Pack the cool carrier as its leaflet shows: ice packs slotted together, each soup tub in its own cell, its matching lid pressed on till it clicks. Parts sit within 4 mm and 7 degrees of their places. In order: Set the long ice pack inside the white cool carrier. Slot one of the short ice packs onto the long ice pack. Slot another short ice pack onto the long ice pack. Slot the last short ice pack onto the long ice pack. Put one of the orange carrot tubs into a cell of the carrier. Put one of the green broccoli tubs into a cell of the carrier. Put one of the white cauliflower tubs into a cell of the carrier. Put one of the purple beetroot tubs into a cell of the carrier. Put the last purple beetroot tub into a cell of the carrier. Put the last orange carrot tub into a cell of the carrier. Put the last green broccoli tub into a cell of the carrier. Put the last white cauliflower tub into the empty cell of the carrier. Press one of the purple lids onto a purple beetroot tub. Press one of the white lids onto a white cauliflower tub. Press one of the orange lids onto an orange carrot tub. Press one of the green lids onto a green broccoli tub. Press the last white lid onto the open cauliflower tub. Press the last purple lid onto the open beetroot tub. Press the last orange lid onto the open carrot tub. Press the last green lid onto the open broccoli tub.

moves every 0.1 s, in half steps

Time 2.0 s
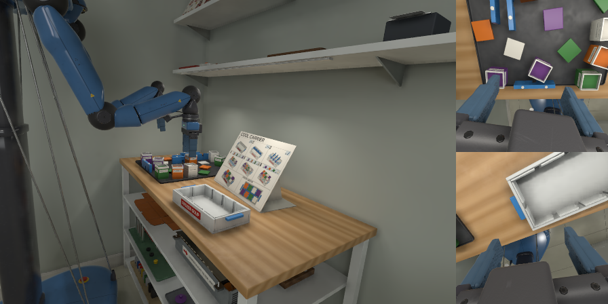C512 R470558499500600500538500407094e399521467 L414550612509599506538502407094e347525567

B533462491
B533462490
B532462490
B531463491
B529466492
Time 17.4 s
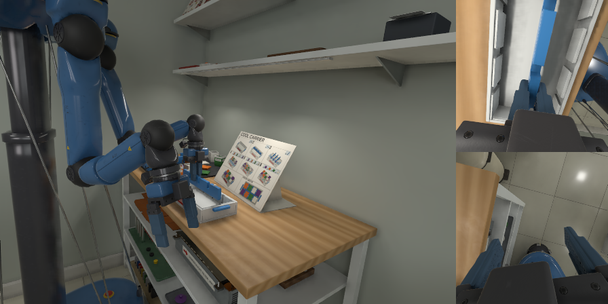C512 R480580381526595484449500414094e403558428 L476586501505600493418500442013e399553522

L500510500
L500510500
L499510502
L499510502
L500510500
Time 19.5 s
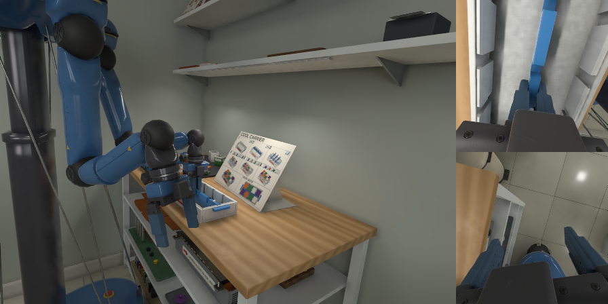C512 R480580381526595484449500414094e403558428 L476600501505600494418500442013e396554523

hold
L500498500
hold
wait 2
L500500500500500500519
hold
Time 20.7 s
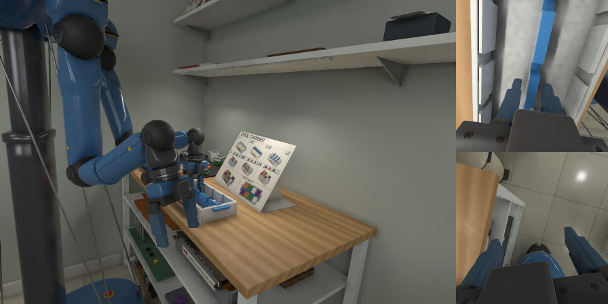C512 R480580381526595484449500414094e403558428 L476598501505600494418500442032e396554523

L497446508499494497500
L496426521499486494500
L487430549497480491500
L479446575496476485500
L471468594497472486500
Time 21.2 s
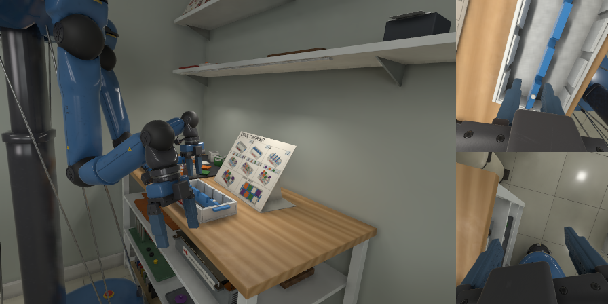C512 R481580381526595484449500414094e403558428 L473581514515599493429506429032e392555526

L466488605500470493500
L467500608499468497500
L467504608500468500500
L467506608500466500500
L465508606500466500500
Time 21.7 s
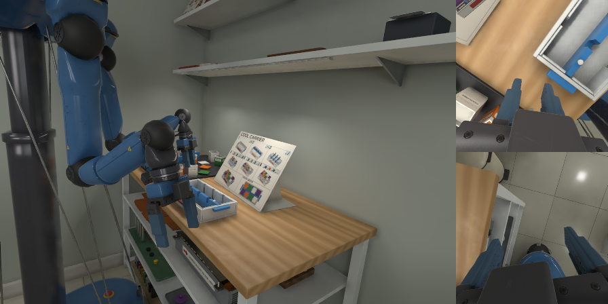C512 R480580381526595484449500414094e403558428 L464582543519598497454506411032e381557532

L464506608499466502500
L464506608501466503500
L464506608501464503500
L464508608501464503500
L464506608498464503500
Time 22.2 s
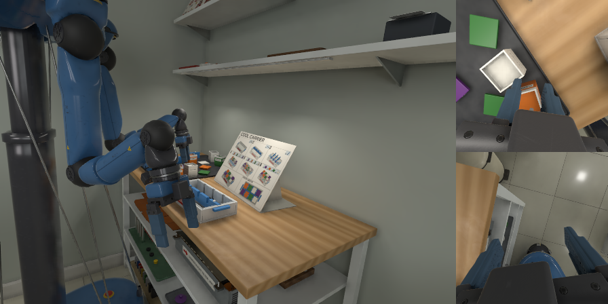C512 R480580381526595484449500414094e403558428 L454583572518598502485504401032e379558535

L464506608498464503500
L464506608499466504500
L462506607498466503500
L462506607498466503500
L464506608497466505500
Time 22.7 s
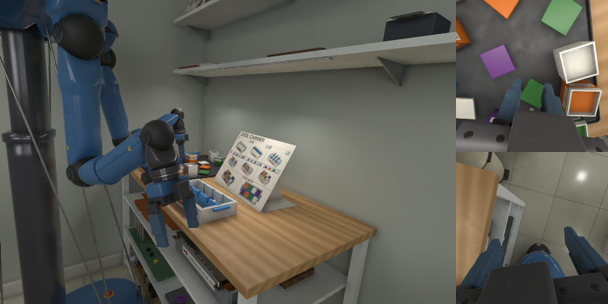C512 R480580381526595484449500414094e403558428 L445584599514599503514501401032e384556545

L464506608498466503500
L465506606500468500500
L465506606500468500500
L464504608502470501500
L465504599503472499500
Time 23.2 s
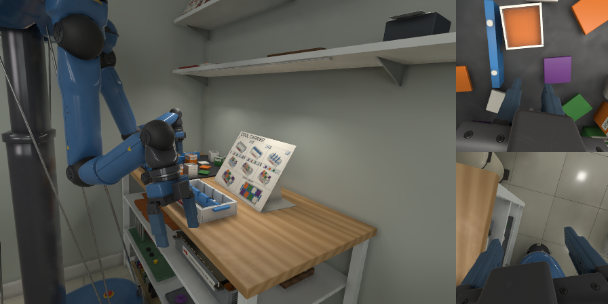C512 R480580381526595484449500414094e403558428 L435586631512599506545500411032e388551560

L470504588503476499500
L478504569503482499500
L484502549500488500500
L489500527500494500500
hold
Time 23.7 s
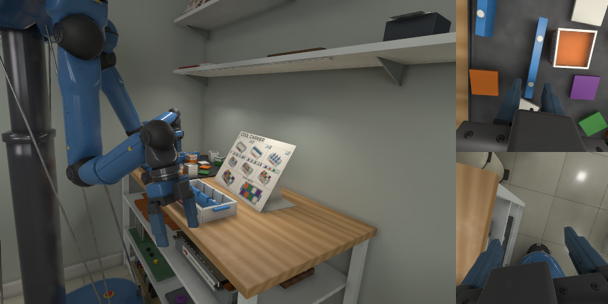C512 R480580382526595484449500414094e403558428 L430587645511599507556500417032e389546570

hold
hold
L503516499
L504534501
L502546501
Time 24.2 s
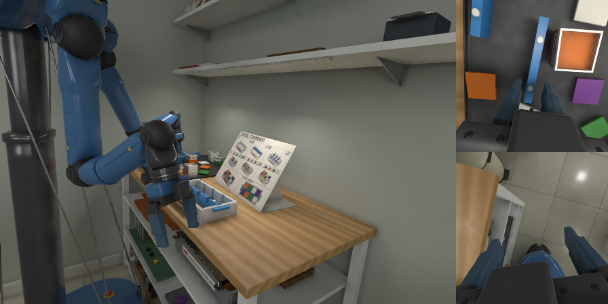C512 R480580381526595484449500414094e403558428 L431590645511599508556500417032e389547570

L500552500
L500546500
L500532500
L500516500
hold
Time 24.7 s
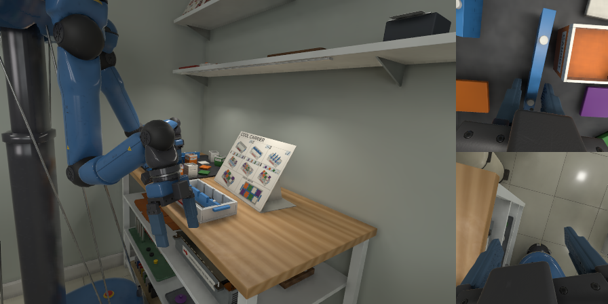C512 R480580381526595484449500414094e403558428 L431601645511599508556500417032e388547569

hold
hold
L498500499500500500468
hold
hold
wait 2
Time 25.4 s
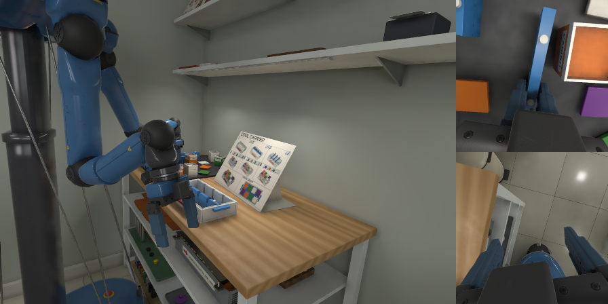C512 R480580381526595484449500414094e403558428 L431601645511599508556500417014e388547569

hold
hold
hold
L500490500
L500472500
L502448501
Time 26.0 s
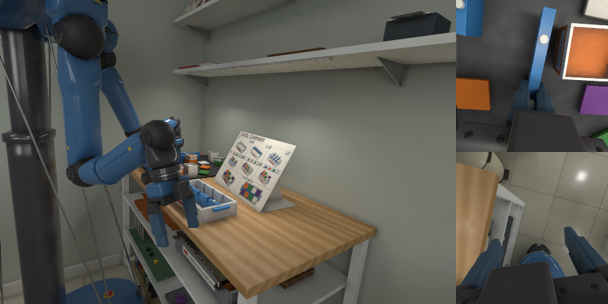C512 R480580381526595484449500414094e403558428 L431598645511599508556500417013e388547569

L500426500
L501410496503500499500
L504398491504500498500
L512412467505500496500
L524442435509500494500
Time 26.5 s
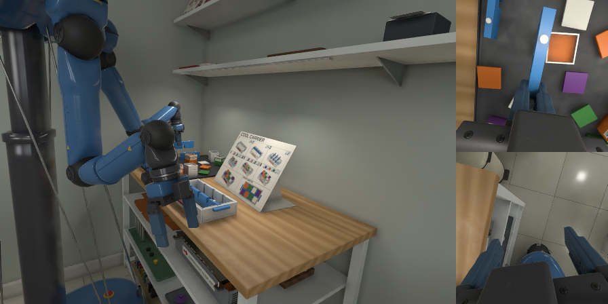C512 R480580382526595484449500414094e403558428 L432575642513598511556502417013e389547569

L534472410510500492500
L537490397508500491500
L537500395504500493500
L537504395502500494500
L537506395502500494500
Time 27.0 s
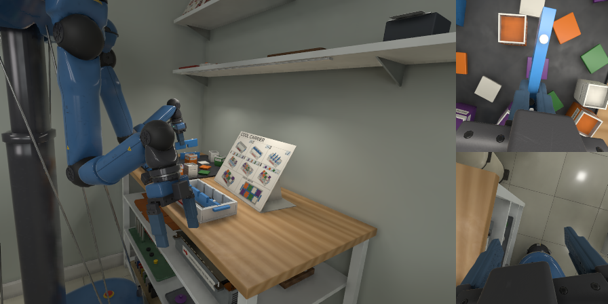C512 R480580381526595484449500414094e403558428 L441571615520596518557504418013e386554551

L537506395499500494500
L535504394498500496500
L535504394496500495500
L537504395496502495500
L537504395496502495500
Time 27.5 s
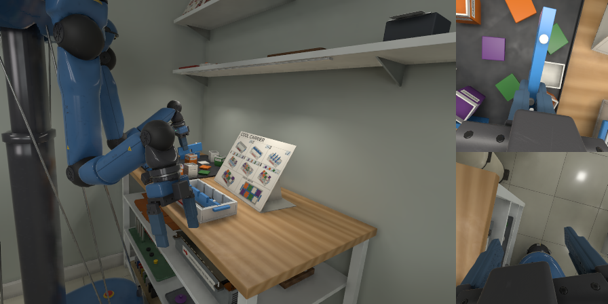C512 R480580381526595484449500414094e403558428 L451572586524596517557501418013e380557538

L535504394496500495500
L536504392493500496500
L536502392492500497500
L535504394494500498500
L535504394494502498500
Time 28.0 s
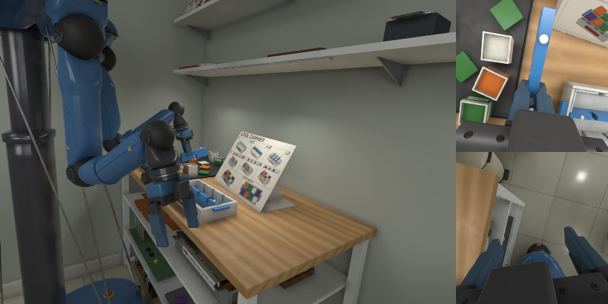C512 R480580381526595484449500414094e403558428 L460573557526596514557496418013e378558532

L535504394492502497500
L535504394494500498500
L536504392493500500500
L536504392
L535504394494502501500
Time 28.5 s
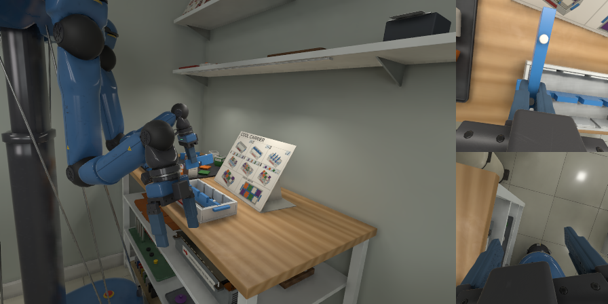C512 R480580381526595484449500414094e403558428 L469574530527596509557492418013e385557528

L535504394493502503500
L533502392493500503500
L533502392495500504500
L533504392497500505500
L534506395499500509500
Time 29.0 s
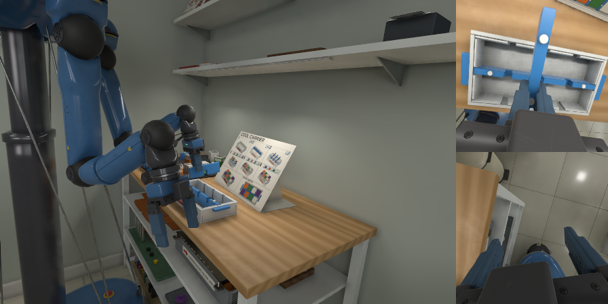C512 R480580381526595484449500414094e403558428 L479575498523597505557491418013e397553519

L534506395501500510500
L529516406502500511500
L521534422504500512500
L513542448502500511500
L507540476501500506500
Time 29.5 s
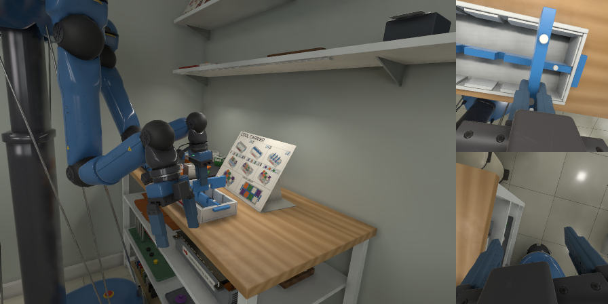C512 R481580381526595484449500414094e403558428 L485582476512599508558500418013e410545507

L502528494
L500512500
hold
hold
hold
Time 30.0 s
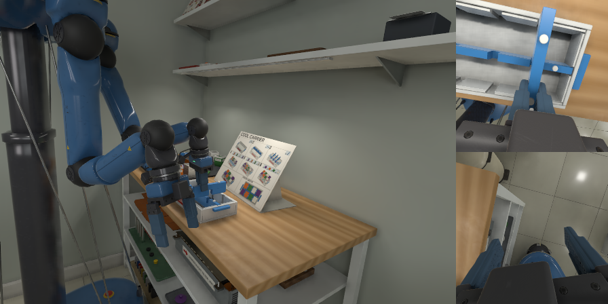C512 R480580381526595484449500414094e403558428 L485585475512599508558500418013e410545507

L498512499
L497524501
L497528501
L498526499500502500500
L500526500
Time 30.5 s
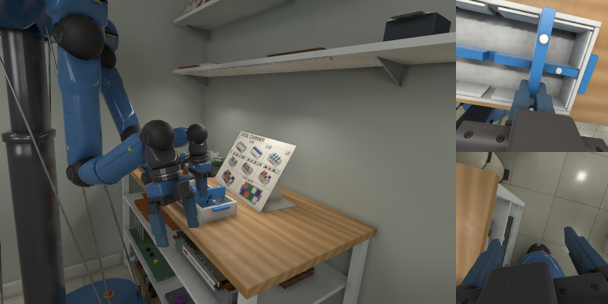C512 R480580381526595484449500414094e403558428 L485591475511599508557500418013e409546508

L500524500
L500524500
L500524500501500498500
L499524502
L499522502
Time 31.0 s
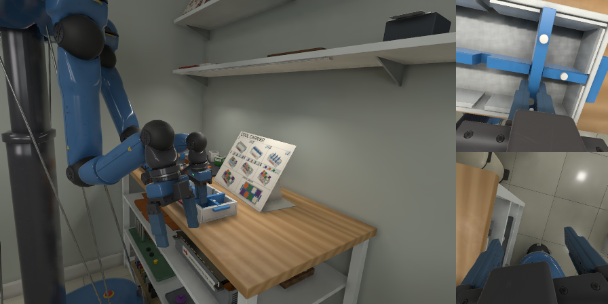C512 R480580381526595484449500414094e403558428 L485598475512599509557500418013e408546508

hold
L500504500
hold
hold
L500500500
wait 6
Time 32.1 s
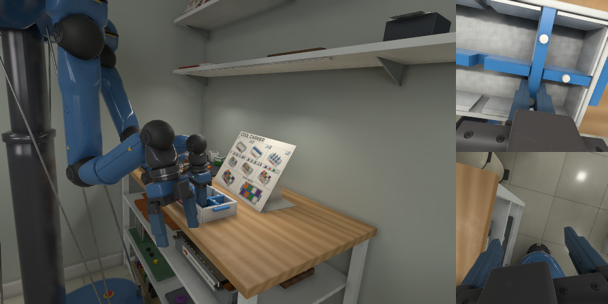C512 R480580381526595484449500414094e403558428 L485600475512599508557500418013e408546508

hold
L500500500500500500519
hold
hold
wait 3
L500496500
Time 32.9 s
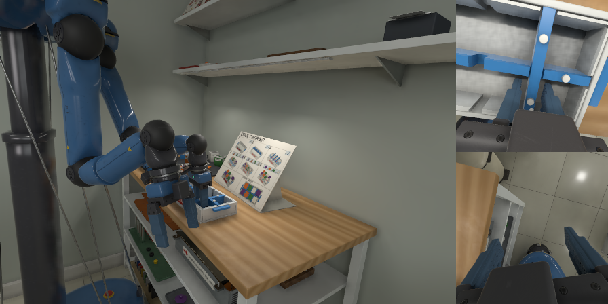C512 R480580381526595484449500414094e403558428 L485600475512599508557500418032e408546508

L500482500
L499464502500498500500
L497442505500494500500
L489430517501488498500
L469442542501482498500
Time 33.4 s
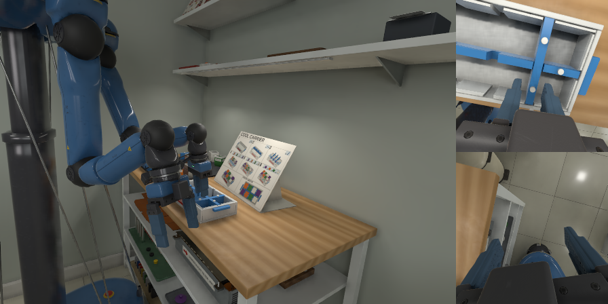C512 R480580381526595484449500414094e403558428 L485590475512599509560500420032e408546508

L452462569501478496500
L443484582498474492500
L441498585498472489500
L440502587499472490500
L438502586498472492500
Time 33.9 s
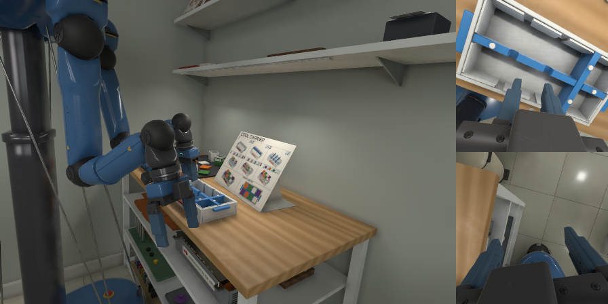C512 R480580382526595484449500414094e403558428 L470583498518598511578493438032e391555520

L438504586500472493500
L438504586501470496500
L438504586502470497500
L437504588502470497500
L437504588503470499500
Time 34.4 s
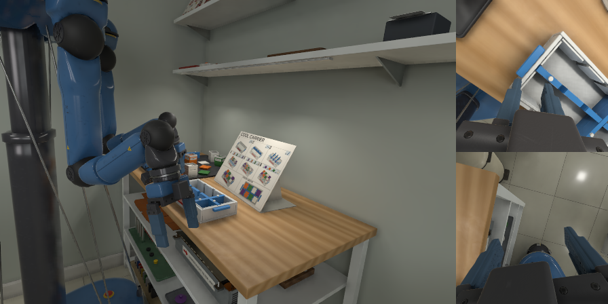C512 R480580381526595484449500414094e403558428 L453584521519597516591488461032e370558529

L437502588504470501500
L438502586504468501500
L437504588503468502500
L435504587504470505500
L435504587504470505500
